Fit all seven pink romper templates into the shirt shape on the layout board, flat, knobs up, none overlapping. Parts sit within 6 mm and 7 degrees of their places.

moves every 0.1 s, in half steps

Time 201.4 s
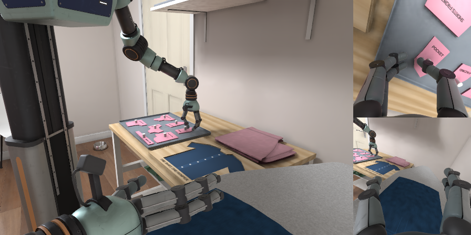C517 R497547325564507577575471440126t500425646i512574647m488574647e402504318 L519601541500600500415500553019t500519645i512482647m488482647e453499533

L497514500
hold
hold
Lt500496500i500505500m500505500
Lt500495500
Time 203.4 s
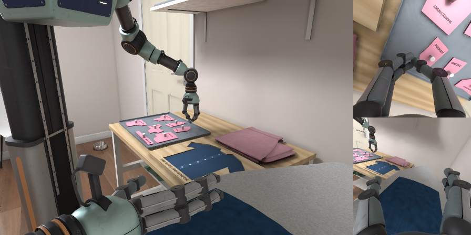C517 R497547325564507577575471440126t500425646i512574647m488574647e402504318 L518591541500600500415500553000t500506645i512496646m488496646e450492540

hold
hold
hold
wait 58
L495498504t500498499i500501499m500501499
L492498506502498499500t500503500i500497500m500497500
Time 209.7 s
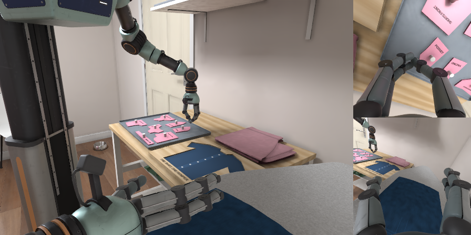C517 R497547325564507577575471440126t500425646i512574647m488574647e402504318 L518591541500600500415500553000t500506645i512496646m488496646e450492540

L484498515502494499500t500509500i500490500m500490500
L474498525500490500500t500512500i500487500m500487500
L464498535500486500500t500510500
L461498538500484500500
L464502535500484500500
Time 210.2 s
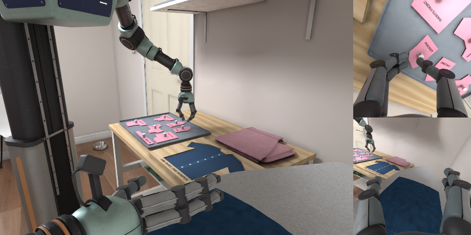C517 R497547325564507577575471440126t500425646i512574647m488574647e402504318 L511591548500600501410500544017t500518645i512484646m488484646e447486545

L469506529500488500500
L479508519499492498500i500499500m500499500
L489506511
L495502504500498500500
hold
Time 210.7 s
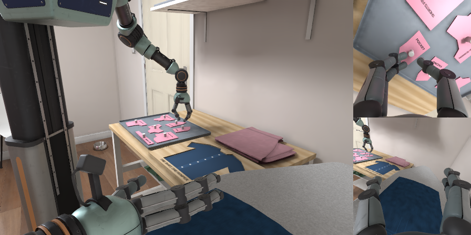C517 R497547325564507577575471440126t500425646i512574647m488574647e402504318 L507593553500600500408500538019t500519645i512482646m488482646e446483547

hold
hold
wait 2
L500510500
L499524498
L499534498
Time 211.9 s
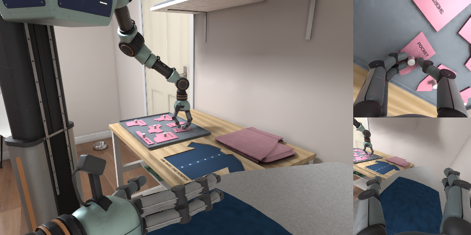C517 R497547325564507577575471440126t500425646i512574647m488574647e402504318 L507603552500600500408500538019t500519645i512482646m488482646e448494538

hold
Lt500497500i500504500m500504500
Lt500496500
Lt500496500i500504500m500504500
Lt500496500i500505500m500505500
Lt500496500
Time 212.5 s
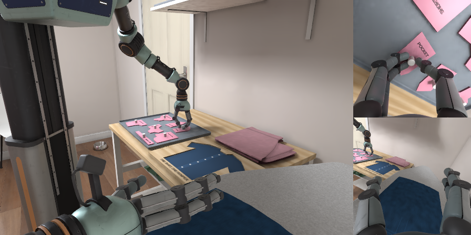C517 R497547325564507577575471440126t500425646i512574647m488574647e402504318 L507603552500600500408500538011t500514645i512487646m488487646e447494538

Lt500496500i500505500m500505500
Lt500501500i500505500m500500499
Li500505500m500499500
Lt500497499i500501499m500502499
Lt500494498m500504499
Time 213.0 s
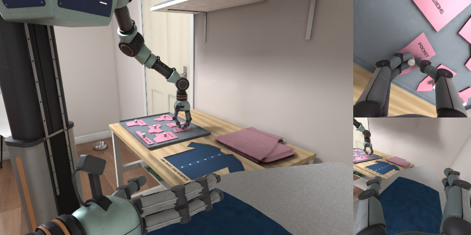C517 R497547325564507577575471440126t500425646i512574647m488574647e402504318 L507603552500600500408500538007t500514645i512492647m488488647e447494538

Lt500495499i500500499
L498492501i500502499
L498482501
L498466501
L497452500m500504499
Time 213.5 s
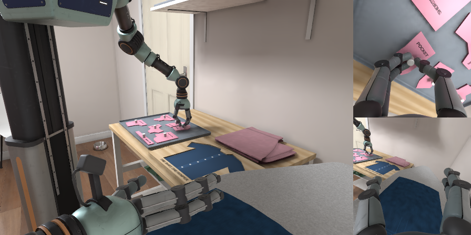C517 R497547325564507577575471440126t500425646i512574647m488574647e402504318 L507600553500600500408500538005t500512645i512491646m488489647e446491541

L497450500
L499454498
L499472498
hold
L500498500
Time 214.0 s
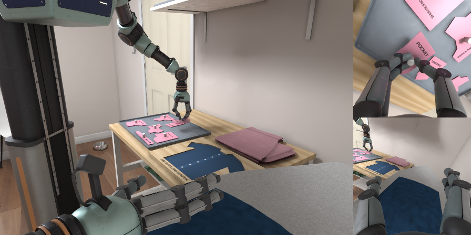C517 R497547325564507577575471440126t500425646i512574647m488574647e402504318 L507591552500600500408500538005t500512645i512491646m488489647e446482548

hold
hold
hold
L499494496
L501490489500504500500
L507486470500512500500
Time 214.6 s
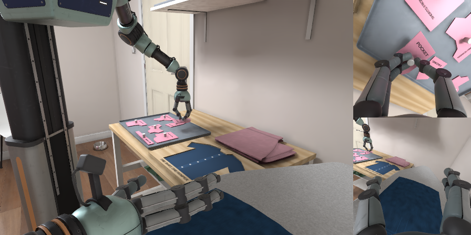C517 R497547325564507577575471440126t500425646i512574647m488574647e402504318 L508590551500600500408500539005t500512645i512491646m488489647e446481548

L512486450500520500500
L519490430500526500500
L526496415499532498500
L527498407500536497500
L527498404500538497500
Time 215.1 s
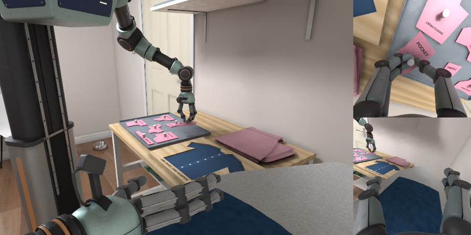C517 R497547325564507577575471440126t500425646i512574647m488574647e402504318 L513589532501600500421501561004t500512645i512492646m488489647e445489542

L527498401500538497500
L529498403502538499500
L529498403502538499500
L528498405499538498500i500501500
L526502412499534498500
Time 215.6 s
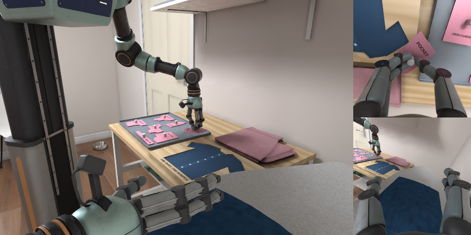C517 R497547325564507577575471440126t500425646i512574647m488574647e402504318 L521588506503600500448501585004t500512645i512492646m488489647e446506524

L522506420502530499500
L515516443502522499500
L509528463500516500500
L504538482499508498500
L499538496
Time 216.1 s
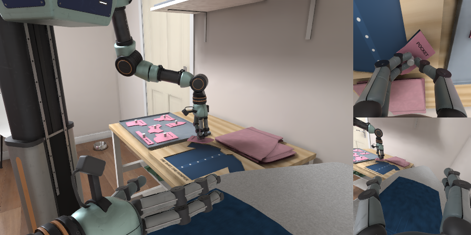C517 R497547325564507577575471440126t500425646i512574647m488574647e402504318 L526594492503600500465501593005t500512645i512491646m488489647e449514508

L497528502
L498514501
hold
L498500501
hold
hold
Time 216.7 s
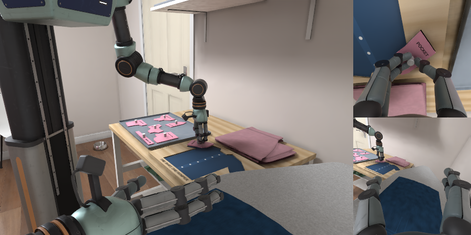C517 R497547325564507577575471440126t500425646i512574647m488574647e402504318 L526599492504600500464502593004t500512645i512491646m488489647e449515506

hold
hold
L500498503
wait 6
L498502501
L497506502498502501500
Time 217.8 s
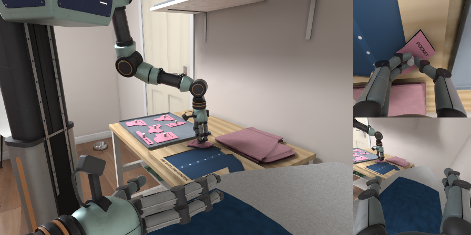C517 R497547325564507577575471440126t500425646i512574647m488574647e402504318 L526599492504600500464502593004t500512645i512491646m488489647e450515506

L497508502
L498508501
L498508501
L497506502
hold
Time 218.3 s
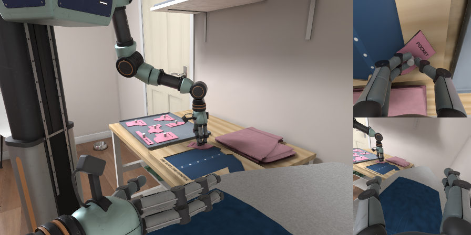C517 R497547325564507577575471440126t500425646i512574647m488574647e402504318 L525601492503600499465502594004t500512645i512491646m488489647e450515506

L498502501t500498499
Lt500499500i500501500m500501500
L498502501t500501500i500499500m500499500
Lt500502500i500497500m500497500
Lt500504500i500496500m500496500
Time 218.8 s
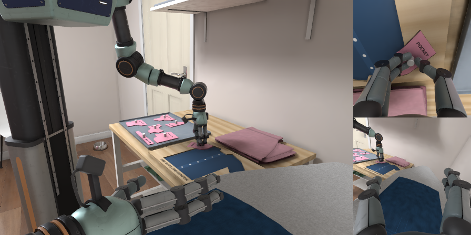C517 R497547325564507577575471440126t500425646i512574647m488574647e402504318 L525602492503600499465502594006t500513645i512491646m488488647e450515506

Lt500505500i500495500m500495500
Lt500505500i500493500m500495500
Lt500505500
L498498501
L498494501
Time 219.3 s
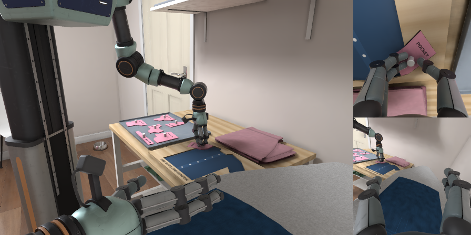C517 R497547325564507577575471440126t500425646i512574647m488574647e402504318 L525602492503600499465502594020t500519645i512483646m488482647e450515506

L498486501t500499500
L498472501t500499500
L498460504500500497500
L494452515501496492500
L486450531503492488500
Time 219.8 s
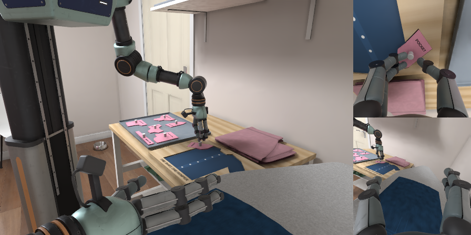C517 R497547325564507577575471440126t500425646i512574647m488574647e402504318 L525594494506600500464502593020t500519645i512483646m488482647e447513510

L479458551504486479500
L472472572509482473500
L467484588513478470500
L464494595512476473500
L466498597511474481500
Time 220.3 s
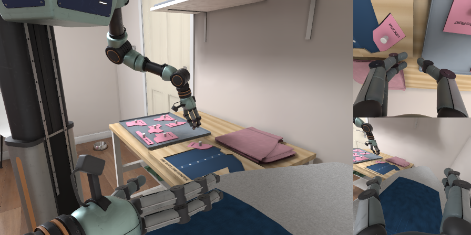C517 R497547325564507577575471440126t500425646i512574647m488574647e402504318 L518588513527596511449504586020t500519645i512483646m488482647e434500530

L466500597508474491500
L467500598506474498500
L469500597503474500500
L467498601501472502500
L465498600501474504500
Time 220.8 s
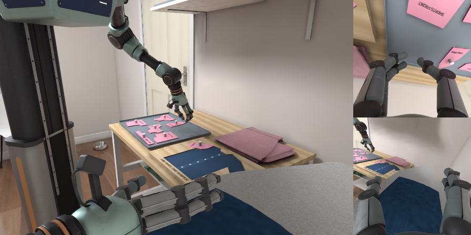C517 R497547325564507577575471440126t500425646i512574647m488574647e402504318 L510588540526594522430503572020t500519645i512483646m488482647e435484546

L465498600496474508500
L467500596489476511500
L471500590482478516500
L476500581479480519500
L480506576478480517500
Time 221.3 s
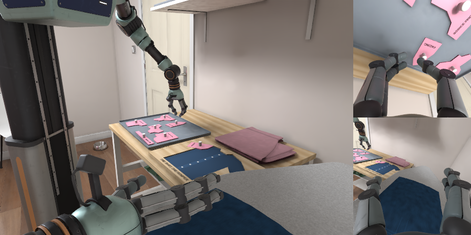C517 R497547325564507577575471440126t500425646i512574647m488574647e402504318 L502588565510598515416500555020t500519645i512483646m488482647e444470554

L481516567477482515500
L482522549479486511500
L489516526485494507500
L493510510492498503500
hold
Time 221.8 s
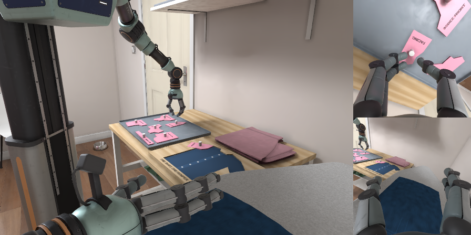C517 R497547325564507577575471440126t500425646i512574647m488574647e402504318 L498592576500600499411500546020t500519645i512483646m488482647e447479550

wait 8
L499498498
hold
L499498498
hold
hold
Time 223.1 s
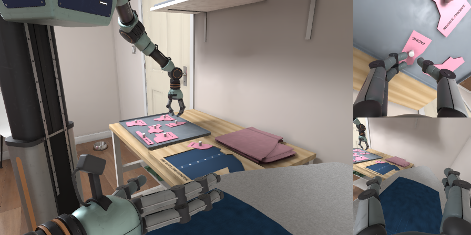C517 R497547325564507577575471440126t500425646i512574647m488574647e402504318 L498592575500600500411500546020t500519645i512483646m488482647e447479549

L497510500
L499524498
L499536498
L500540500
L499534498503498500500
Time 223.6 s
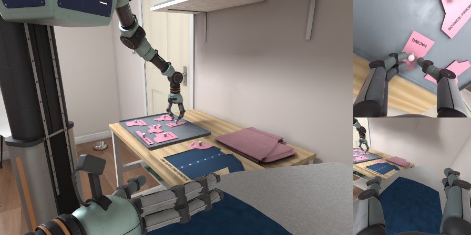C517 R497547325564507577575471440126t500425646i512574647m488574647e402504318 L498599575500600500411500546020t500519645i512483646m488482647e449487544

L499526498
L497514500500500500500
hold
hold
Lt500496500i500504500m500505500
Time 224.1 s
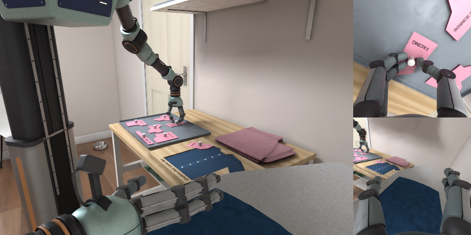C517 R497547325564507577575471440126t500425646i512574647m488574647e402504318 L498603575500600500411500546019t500519645i512483646m488482647e451491541

Lt500495500
L500498500i500504500m500505500
Lt500495500i500504500m500506500
Lt500495500i500504500m500505500
Lt500498500i500504500m500506500
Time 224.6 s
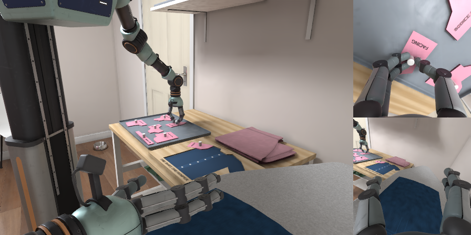C517 R497547325564507577575471440126t500425646i512574647m488574647e402504318 L498603575500600500411500546007t500512646i512489646m488489647e451491541

Lt500501500i500505500m500500499
Lt500499500i500501500m500502499
Lt500494498i500501499m500504498
Li500500499
Lt500495498i500501499
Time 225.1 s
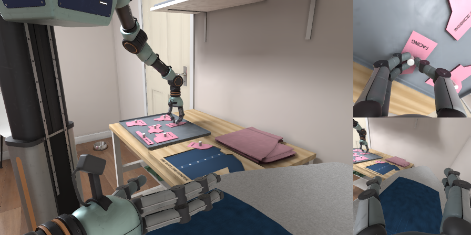C517 R497547325564507577575471440126t500425646i512574647m488574647e402504318 L498603575500600500411500546005t500512646i512489646m488489647e451491541

L497490500
L498482501t500497499i500502499
L498466501
L499452498
L499450498
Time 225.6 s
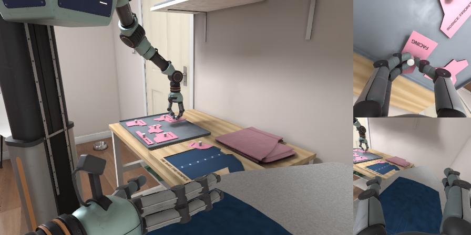C517 R497547325564507577575471440126t500425646i512574647m488574647e402504318 L498595575500600500411500546005t500512646i512490646m488489647e448484546

L499458498
L499474498
hold
hold
hold
L499494496
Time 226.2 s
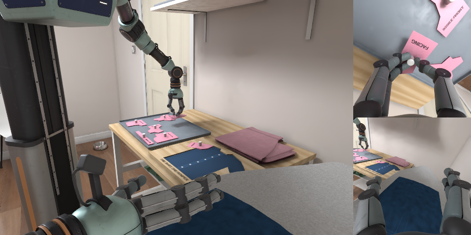C517 R497547325564507577575471440126t500425646i512574647m488574647e402504318 L498591575500600500411500546005t500512646i512490646m488490647e447477550

L501490489500498500500
L510486470500494500500
L521486449500490500500
L531490426500486500500
L538494408500482500500
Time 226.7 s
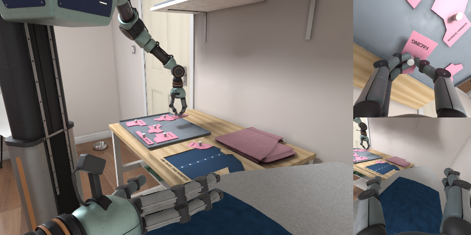C517 R497547325564507577575471440126t500425646i512574647m488574647e402504318 L503589565500600500408500539005t500512646i512490646m488490647e447475551

L542496400502480499500
L544498396502478499500
L542498400499480498500
L542498400499480498500
L542498400500480500500
